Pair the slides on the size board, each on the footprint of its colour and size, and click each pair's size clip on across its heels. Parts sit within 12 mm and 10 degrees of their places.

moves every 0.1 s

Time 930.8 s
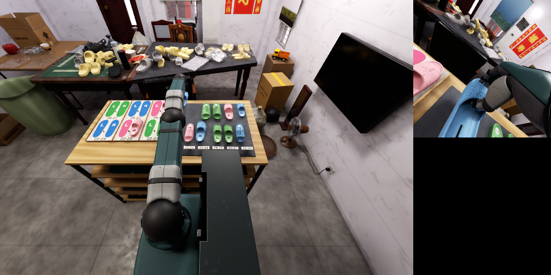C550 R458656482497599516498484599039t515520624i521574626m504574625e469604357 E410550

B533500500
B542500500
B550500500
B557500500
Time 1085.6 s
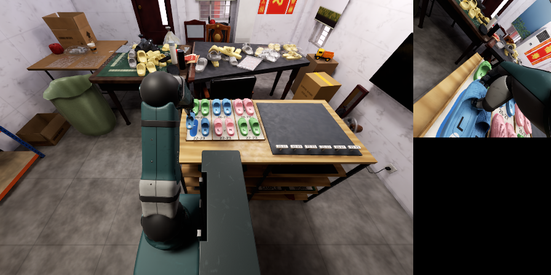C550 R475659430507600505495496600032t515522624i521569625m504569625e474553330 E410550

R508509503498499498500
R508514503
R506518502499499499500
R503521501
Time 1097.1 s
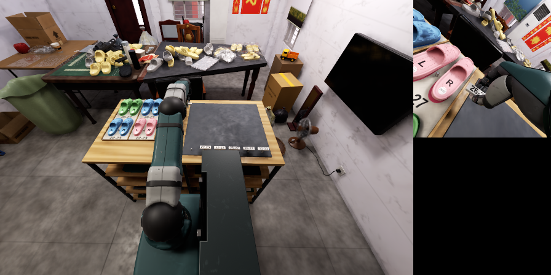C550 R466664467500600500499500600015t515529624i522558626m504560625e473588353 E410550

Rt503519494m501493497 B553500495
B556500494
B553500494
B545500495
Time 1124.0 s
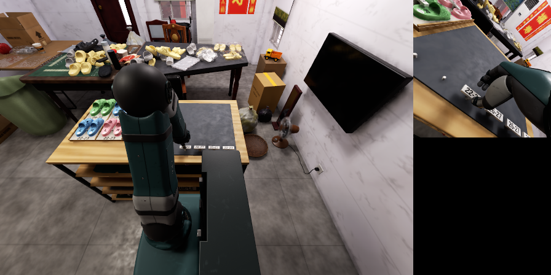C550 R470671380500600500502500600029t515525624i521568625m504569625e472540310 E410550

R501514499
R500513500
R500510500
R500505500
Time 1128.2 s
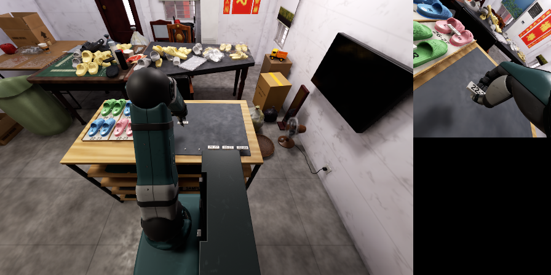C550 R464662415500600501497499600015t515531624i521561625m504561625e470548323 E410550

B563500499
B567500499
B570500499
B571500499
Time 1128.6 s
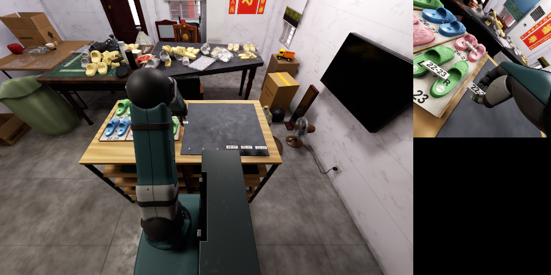C550 R464662415500600501497499600015t515531624i521561625m504561625e470548323 E410550

B571500499
B570500500
B568500500
B564500499
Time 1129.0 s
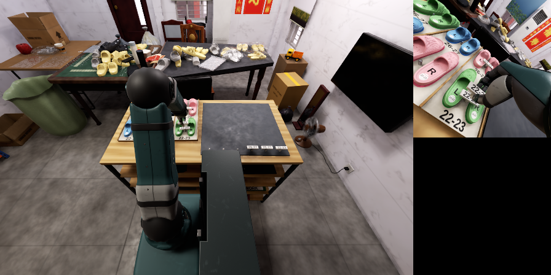C550 R464662415500600501497499600015t515531624i521561625m505561625e470548323 E410550

B560500499
B554500499
B548500500
B541500500
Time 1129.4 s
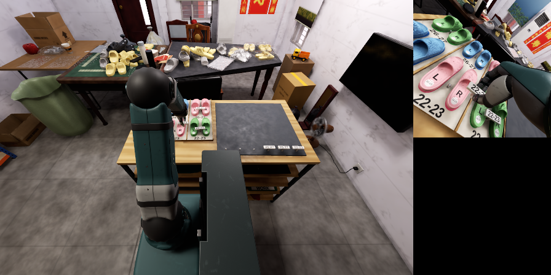C550 R464662415500600501497499600015t515531624i521561625m505561625e471548323 E410550

B533500500
B525500499
B516500499
hold
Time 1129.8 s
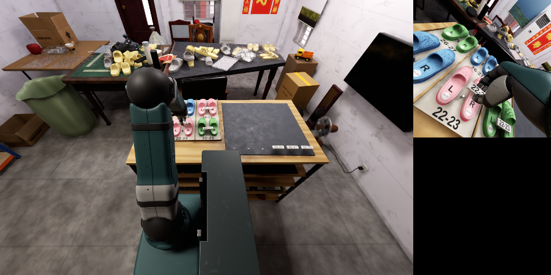C550 R464662415500600501497499600015t515531624i521561625m505561625e471548323 E410550

hold
hold
hold
hold
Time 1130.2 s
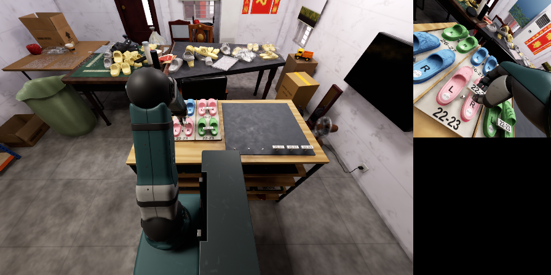C550 R464662415500600501497499600015t515531624i521561625m505561625e470548323 E410550

hold
hold
R498500500
R496500500
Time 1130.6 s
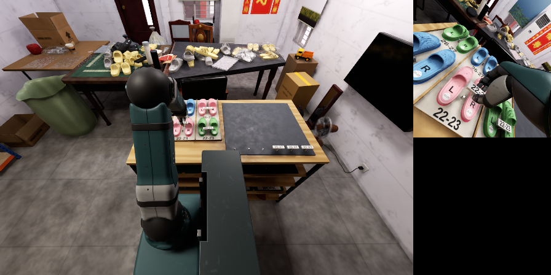C550 R464662415500600501497499600015t515531624i521561625m505561625e470548323 E410550

R495503500501500501500
R494507499
R495512499
R498515500
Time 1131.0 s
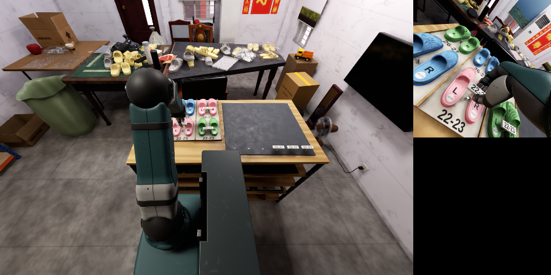C550 R461665415499600502497498600015t515531624i521561625m505561625e469549325 E410550

R499513500
R500510500501500500500
hold
hold
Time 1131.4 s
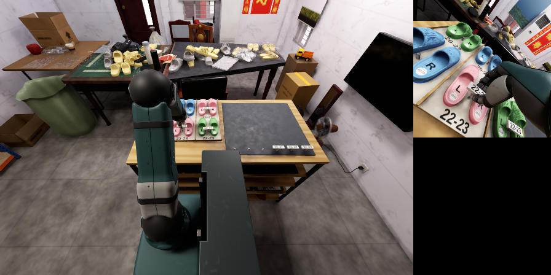C550 R461669415499600502497497600015t515531624i521561625m505561625e469551327 E410550

R500500500
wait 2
R500502500
R501505500
R501506500
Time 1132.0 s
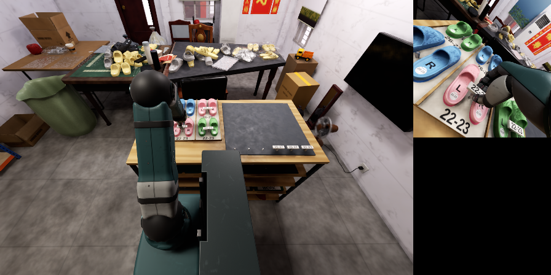C550 R461670415499600503497497600015t515531624i521561625m505561625e469552328 E410550

R500506500
R500505500
R500505500
R500505500
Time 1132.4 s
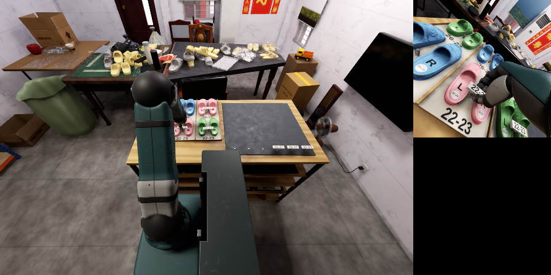C550 R461673415499600502497497600015t515531624i521561625m505561625e469553329 E410550

R500505500
R500503500
hold
hold
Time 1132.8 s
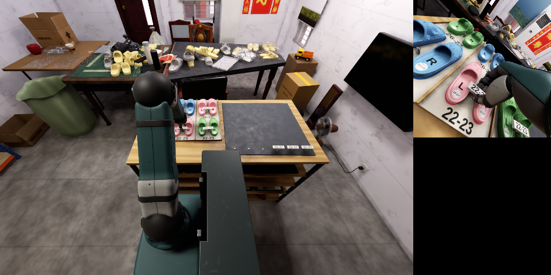C550 R461674415499600502497497600015t515531624i521561625m505561625e469553330 E410550

Rt501509498i500494498m500497499
R500499500t500499500i500499500m500499500
R500496500t500498500i500502500m500502500
R500494499t500496500i500504500m500504500
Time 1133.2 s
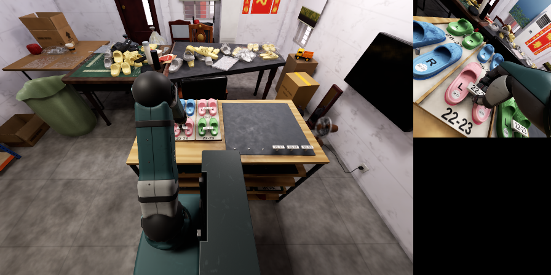C550 R461673415499600503497497600019t515529624i521562625m504563625e469553329 E410550

R500493495i500505500m500505500
R500493492499499499500t500497500
R499494489498499499500t500499500i500503500m500503500
R499497488498499499500
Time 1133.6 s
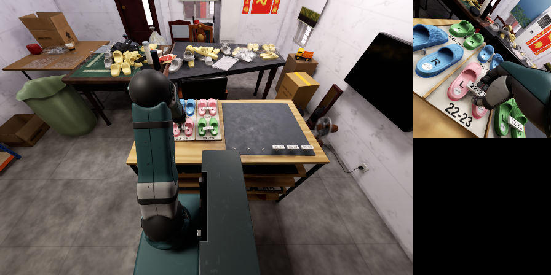C550 R461670412499600501496499600026t515526624i521567625m504567625e469551326 E410550

R499500491
R500502496
R500503499
R500504500
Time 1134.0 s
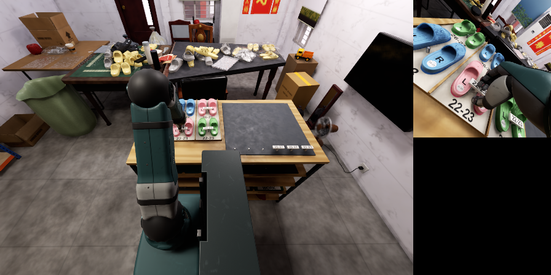C550 R461671410500600500496500600027t515526624i521568625m504568625e469550325 E410550

R500506500
R500508500
R500512499
R500514499i500502501
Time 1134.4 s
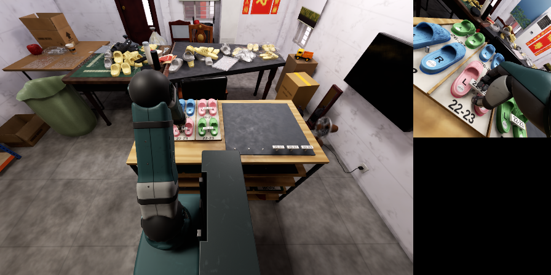C550 R461672411499600502496498600024t515526624i521565624m504565624e469551327 E410550

R500514498
Ri500504502m499504502
Ri500505502
Ri500506502m499505502
Ri500507502m500506502
Rm500506503
R501513498t500499500i501509503m500508503
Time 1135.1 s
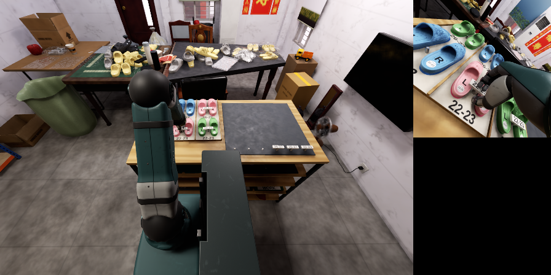C550 R461672411499600503496497600024t515526624i521565624m504566624e469551328 E410550

R501507498i501509503m500508503
R501499497i501510503m500509503
R504488489i501509502
R508478479498501500500i501507500
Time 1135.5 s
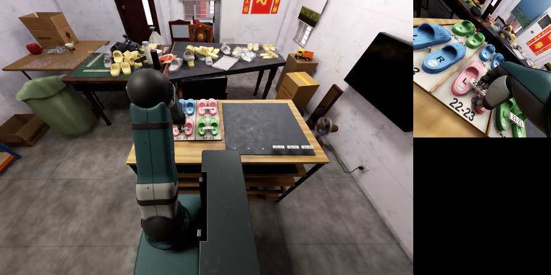C550 R462670408500600501496499600033t515525624i522574627m504574627e469549323 E410550

R513477464499502500500i500497499m500497499
R515486453499503500500i499494498m500495498
R515501450499503500500
R514512452500503500500
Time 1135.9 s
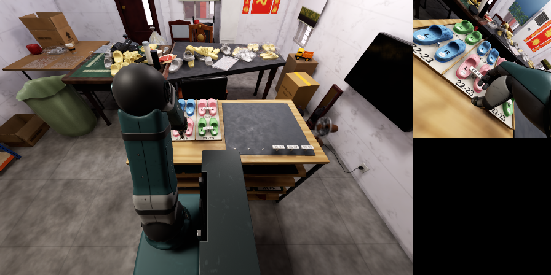C550 R467664390500600500500500600030t515525624i521570625m504570625e471540310 E410550

R510515463500502500500i500499500
R506512477
R503507490
R501502497499500500500
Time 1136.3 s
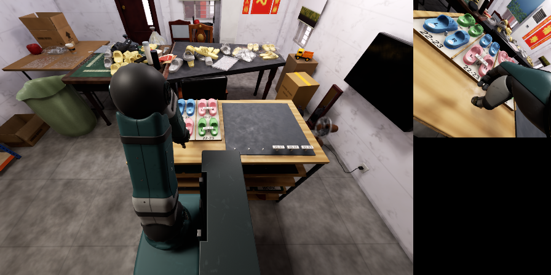C550 R470669379500600501502499600029t515525624i521569625m504569625e472539308 E410550

hold
hold
hold
B496500500
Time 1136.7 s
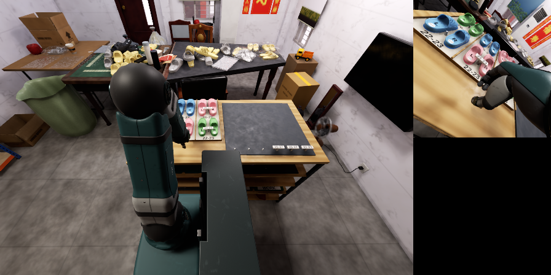C550 R470669379500600500502500600029t515525624i521569625m504569625e472539308 E410550

B489500500
B481500500
B473500501
B466500501
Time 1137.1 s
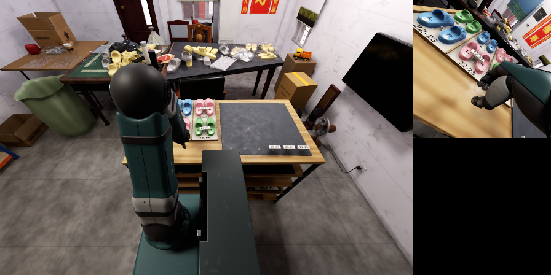C550 R470669379500600500502500600029t515525624i521569625m504569625e473539308 E410550

B459500501
B452500501
B446500502
B441500502
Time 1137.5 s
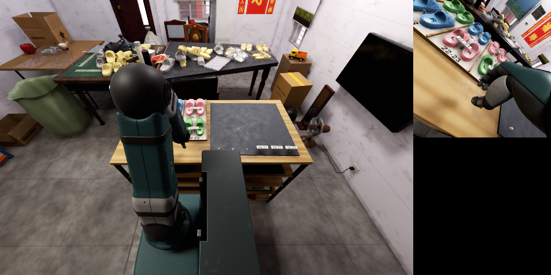C550 R470669379500600500502500600029t515525624i521569625m504569625e473539308 E410550

B438500502
B434500502
B431500502
B429500502
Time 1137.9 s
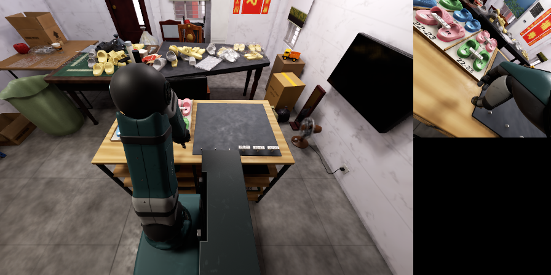C550 R470669379500600500502500600029t515525624i521569625m504569625e473539308 E410550

B428500501
B428500501
B428500502
B430500502
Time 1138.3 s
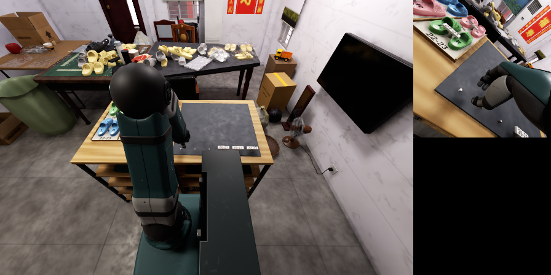C550 R470669379500600500502500600029t515525624i521569625m504569625e472539308 E410550

B433500502
B436500502
B440500502
B445500501
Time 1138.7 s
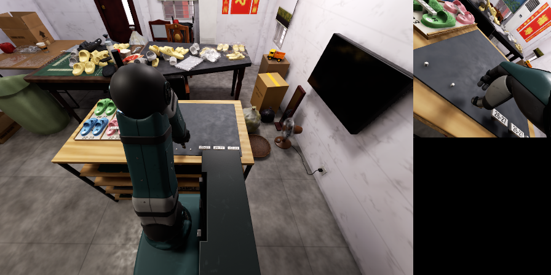C550 R470669379500600500502500600029t515525624i521569625m504569625e472539308 E410550

B452500501
B458500501
B464500501
B471500500
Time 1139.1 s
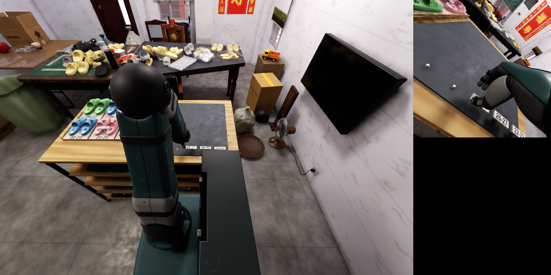C550 R470669379500600500502500600029t515525624i521569625m504569625e472539308 E410550

B479500500
B487500500
hold
hold
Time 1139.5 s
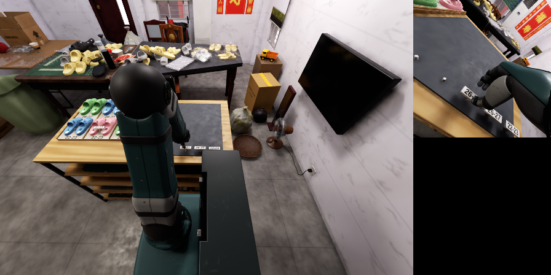C550 R470669379500600500502500600029t515525624i521569625m504569625e472539308 E410550

hold
R501503499 B500500500
R502507499
R501511499
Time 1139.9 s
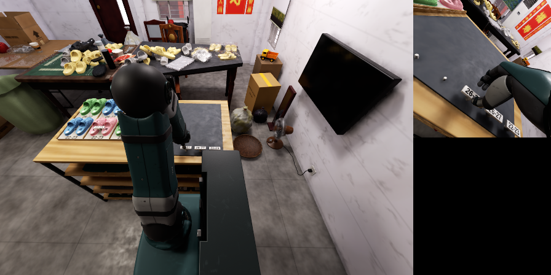C550 R470670379500600500502500600029t515525624i521569625m504569625e472540309 E410550

R500514500
R500513500
R501510500
hold
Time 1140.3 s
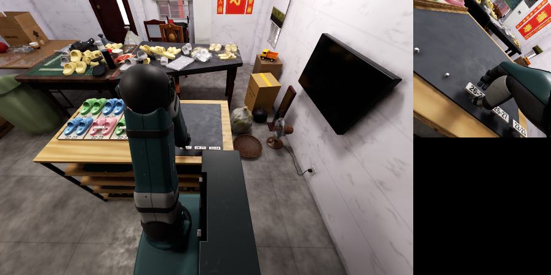C550 R471676379500600500502500600029t515525624i521569625m504569625e473542314 E410550

hold
R500500500
hold
Rt500505500i500495500m500495500
hold
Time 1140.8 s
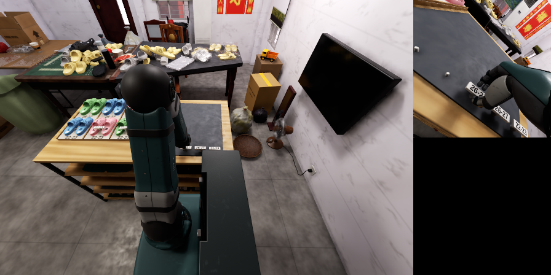C550 R471676379500600500502500600025t515527624i521567626m504567625e473543315 E410550

R501501500t500505500i500495500m500495500
Rt500504500i500495500m500495500
Rt500499500i500495500m500495500
R500500500i500494500m500495500
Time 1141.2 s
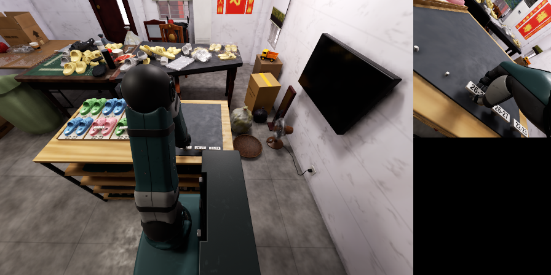C550 R471676379501600500502500600018t515528625i521561626m504562626e473543315 E410550

R500499500t500505499i500498499m500499500
R500492500500500500500t501514497i500495498m500499499
R500484503t502521494i500492497m500497498
R499474511t502520493i499489496m501495497
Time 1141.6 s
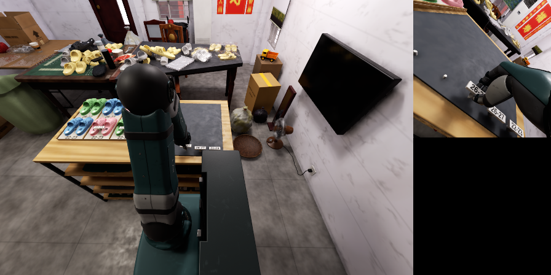C550 R471672380500600500502500600015t515532624i521561626m504562625e473541312 E410550

R499468522t502519494i499487496m501493497
R498468535i499487495
R498473547500499500500
R497484559
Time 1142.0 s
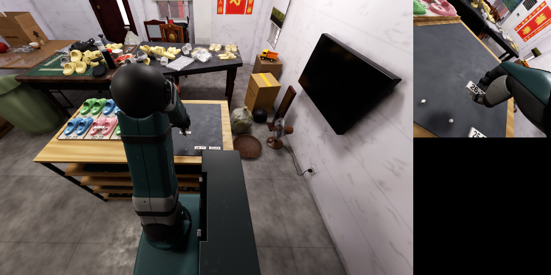C550 R470659397500600500501500600015t515531624i521561625m505562625e472539309 E410550

R495493567500499500500
R494499570
R494500570501499500500
R493500569
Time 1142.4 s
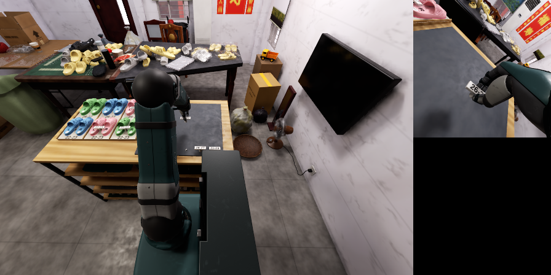C550 R468658426500600499500501600015t515531624i521561625m505562625e472550325 E410550

R492501570501499500500
R492501569501499500500
R492501565502499500500
R493502556502499500500
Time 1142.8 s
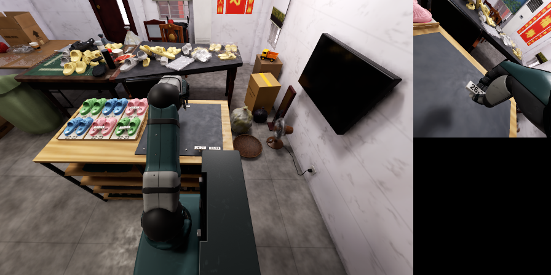C550 R464658454500600499498501600015t515531624i521561625m505562625e470568343 E410550

R494504545501499500500
R495507531
R497509519
R499506508
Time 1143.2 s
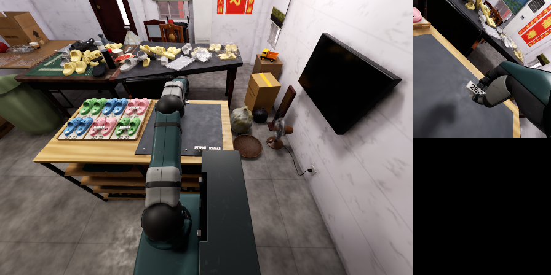C550 R463661466500600499497501600015t515531624i521561625m505562625e469585352 E410550

hold
R500501500
hold
hold
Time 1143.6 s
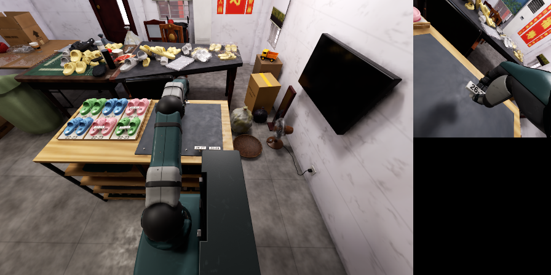C550 R463662466500600500497500600015t515531624i521561625m505562625e469586352 E410550

B503500500
B510500500
B519500499
R498500500 B527500499
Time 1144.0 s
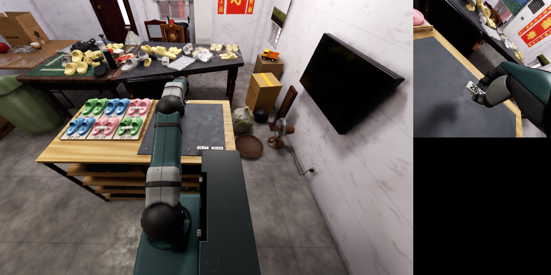C550 R462661466500600500497500600015t515531624i521561625m505562625e471586352 E410550

B534500498
B540500498
B547500498
B553500498
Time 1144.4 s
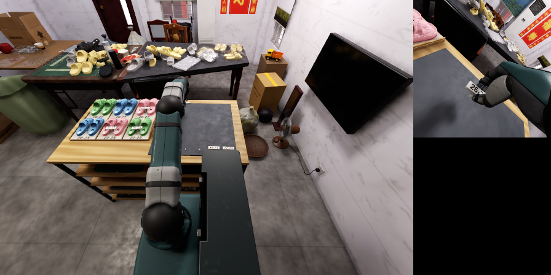C550 R462661466500600500497500600015t515531624i521561625m505562625e472586352 E410550

B558500498
B562500498
B566500498
B568500497
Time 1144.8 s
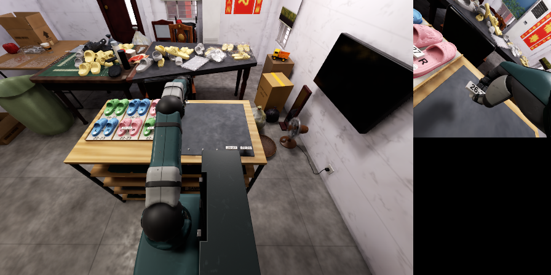C550 R462662466500600500497500600015t515531624i521561625m505562625e473586352 E410550

B571500497
B572500497
B573500497
B572500497
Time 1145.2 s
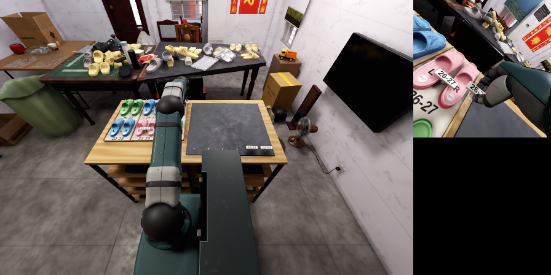C550 R462662466500600500497500600015t515531624i521561625m505562625e473586352 E410550

B570500497
B568500498
B565500498
B562500498
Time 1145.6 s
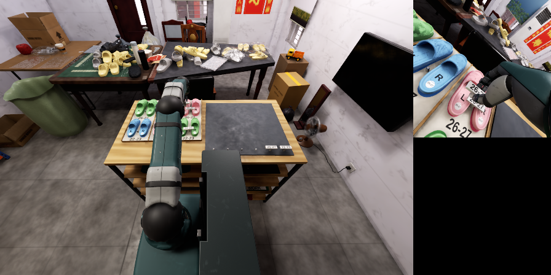C550 R463662466500600500497500600015t515531624i521561625m505562625e473586352 E410550

B557500498
B552500498
B546500498
B539500498
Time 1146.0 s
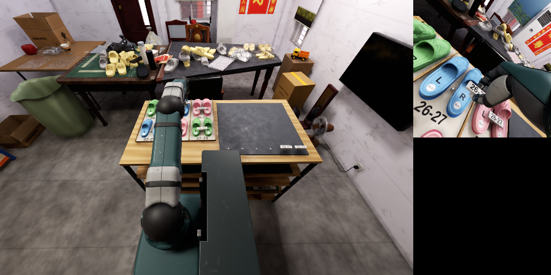C550 R463662466500600500497500600015t515531624i521561625m505562625e472586352 E410550

B532500499
B525500499
B517500499
Rt503519494i499488496 B510500500
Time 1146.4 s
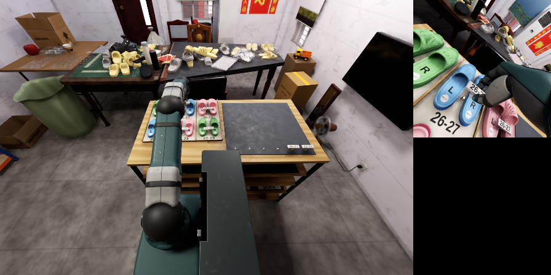C550 R463662466500600500497500600015t515531624i521561625m505562625e470586352 E410550

hold
hold
hold
hold
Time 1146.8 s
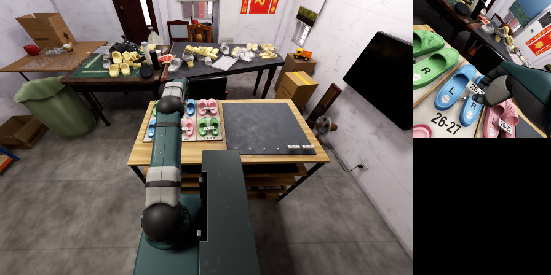C550 R462661466500600500497500600015t516532624i521561625m505561625e469586352 E410550

R499502499 B500500500
R498506498501499500500
R498511498502499499500
R498514497
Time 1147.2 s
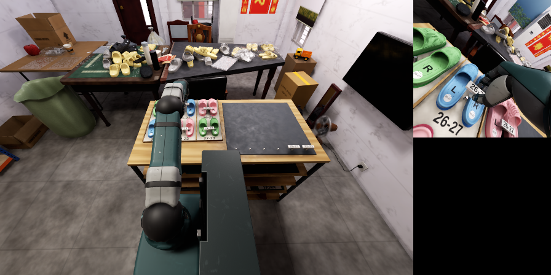C550 R462665466500600501496499600015t516532624i521561625m505561625e469585352 E410550

R499513498
R499511500500500500500
R500506500
hold
